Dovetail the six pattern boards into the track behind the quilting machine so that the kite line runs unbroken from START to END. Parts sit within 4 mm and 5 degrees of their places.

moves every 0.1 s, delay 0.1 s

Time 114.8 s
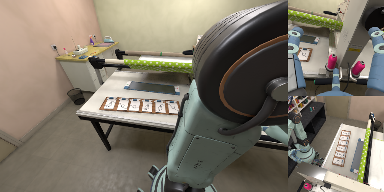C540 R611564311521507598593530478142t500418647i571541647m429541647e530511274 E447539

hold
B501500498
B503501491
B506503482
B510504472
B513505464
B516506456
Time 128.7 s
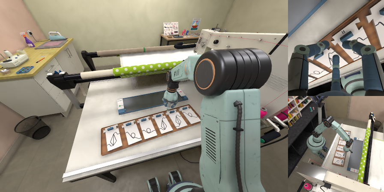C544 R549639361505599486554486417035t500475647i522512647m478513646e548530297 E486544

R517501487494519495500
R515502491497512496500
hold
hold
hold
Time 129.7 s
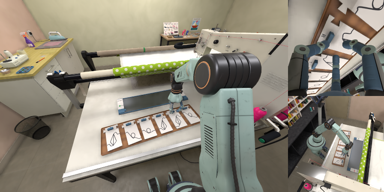C544 R557644359508597477530476408035t500475647i522512647m478513646e551535303 E486544

R500516502
R499514503
R498511504
R499508503
Rt500493503
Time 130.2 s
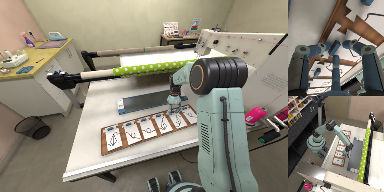C544 R557650362507597478530476408031t500481644i522512647m478513646e550538306 E486544

Rt500491504
Rt500489504
Rt500497504i495497500m505497500
Rt500505503i490494500m510494500
Rt500506503i489494500m505497500
Rt500501501i493496497m507496497
Rt500506494i480488486m520488487
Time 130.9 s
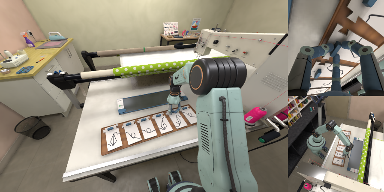C544 R557650362507597478530477408021t500488645i518511649m481512648e550538306 E486544

Rt500516488i468480474m532481476
Rt500520486i466479471m533480473
Rt500520488i468480474m531481475
Rm529481476
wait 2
R500498499502500501500
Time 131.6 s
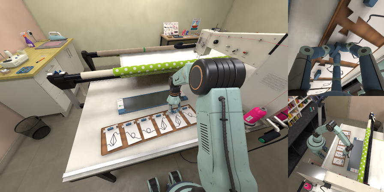C544 R557651362508597477530476408013t500489642i512510644m488510644e550539307 E486544

R500493499505500502500
R500487500508500503500
R497483502510499503500
R486481503508490503500t500522486i476482478m525483478
R474481503505480503500
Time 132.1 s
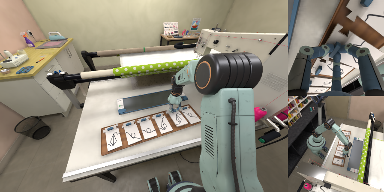C544 R555646362503599490533490406009t500487643i508508643m490508643e550531298 E486544

R465484504503469502500
R461489505502460502500
R458493505501455502500
R457496506500451502500
R458498506500450502500
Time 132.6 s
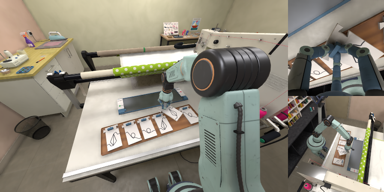C544 R537639364504600497581495442009t500487643i508508643m490508643e544529295 E486544

R457499506500450502500
R458499506500450501500
R459500506500450501500i476481479m525482479
R459500505500449501500
R459500505500449501500
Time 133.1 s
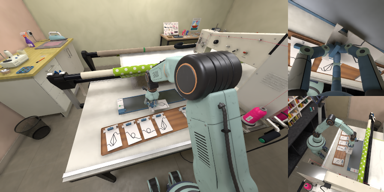C544 R512638368503600501591497541009t500487643i508508643m490508643e534533297 E486544

R459501506500450501500
R458501506500450501500
R460501506500452501500
R462502505500455501500
R465505505500461501500t500523485i477480478m524482479
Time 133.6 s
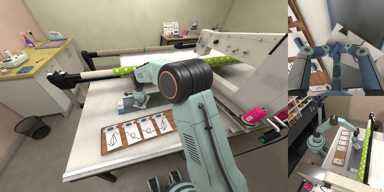C544 R489639371501600503521497598009t500487643i508508643m490508643e524539301 E486544

R467508505500466501500
R473511504500475501500
R480513502500484501500
R489508501500492500500
hold
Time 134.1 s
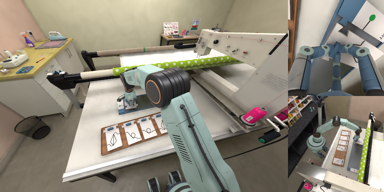C544 R474644372499600502473498596009t500487643i509508643m490508643e517547304 E486544

R500500500
hold
R500501499
R500504496499500501500
R500507493497500501500
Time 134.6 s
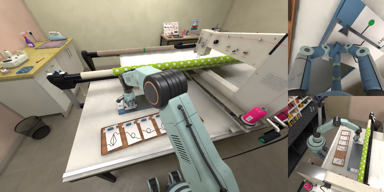C544 R474645372499600502472498596009t500487643i509508643m490508643e517547304 E486544

R500508495497501500500
R499508499t500523484i478480479m524481479
R497505502
R497502502
R498502501502500500500
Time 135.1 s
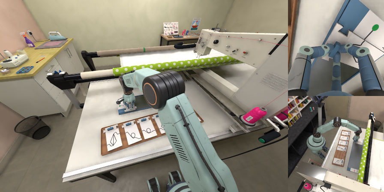C544 R473648371499600499473501596009t500487643i509508643m490508643e516549305 E486544

R499504499504500501500
R500506498505500502500
R500506499504500501500
R499505499
R499501500501500500500
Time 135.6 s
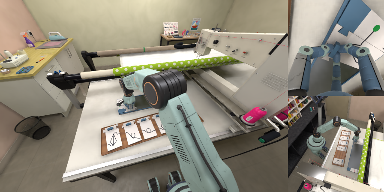C544 R473651371498600505473494596009t500486643i508508643m490507643e516547304 E486544

R500501500
Rt500524484i479480480m523481480
Rt500519489i483484486m518486486
Rt500507497i494494496m507495496
R500500500t500499500i501500500m499500500
Rt500497500i502501500m498501500
R500500500t500496500i503502500m497502500
R500499500
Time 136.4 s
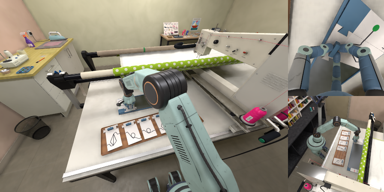C544 R473650371497600506473494596015t500483643i511509644m488509644e516547304 E486544

R500497500
R500495500t500501500i502501500m498501500
R500493500t500497501i506502501m495501501
R500489500t500495502i507502502m494502502
R500485499500499500500t500494502i507502502m494502502
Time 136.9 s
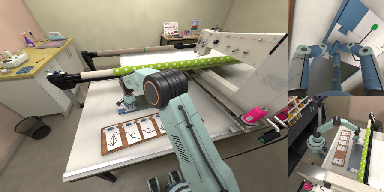C544 R473648371497600506473494596023t500480644i515511644m484511644e517545303 E486544

R500481496499494500500t500496502i505501502m496502502
R500481493499488499500m497501501
R500485490499479498500
R500492487498470498500t500499500
R501496485497462498500
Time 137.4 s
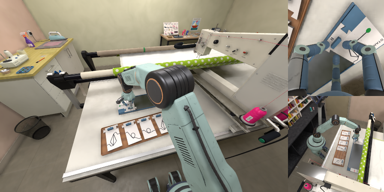C544 R473639367498600504449496586033t500475646i521513646m479513646e519541299 E486544

R501499484496457498500
R501500483495453498500
R501500482495451499500
R500500482495451500500
R500500482495451501500
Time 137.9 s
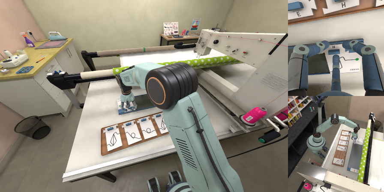C544 R474639358501600496402502519034t500475646i521513646m479513646e519538296 E486544

R501500482494451502500
R502500481494451502500
R501500481494451503500
R500499482493450504500
R501500482493451505500
